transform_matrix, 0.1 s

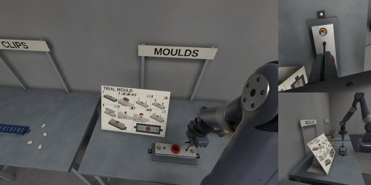R 375 -10 153, -1 3 -100, -95 -30 0, 4. Base. Camera 21 173 796, 70 17 -69, 24 -97 0
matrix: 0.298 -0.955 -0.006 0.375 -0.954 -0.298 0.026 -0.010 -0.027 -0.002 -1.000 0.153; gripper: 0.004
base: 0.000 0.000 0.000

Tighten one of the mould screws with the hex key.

matrix: -0.017 -1.000 0.007 0.375 -1.000 0.017 0.027 -0.010 -0.027 -0.006 -1.000 0.151; gripper: 0.000
